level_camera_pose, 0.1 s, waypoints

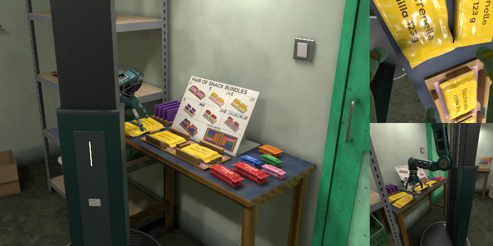R -230 661 1789, 27 96 8, 96 -27 -7, 146, tips 0 -81 153, 71 41 153, -70 40 153. Base. Camera 730, 0 34 94, 100 -1 0
R443665697527596508596473493146t500500500i500500500m500500500 B500500500

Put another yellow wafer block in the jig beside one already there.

R427668715500600500596500471147t500500499i499500500m501500500 B501500500
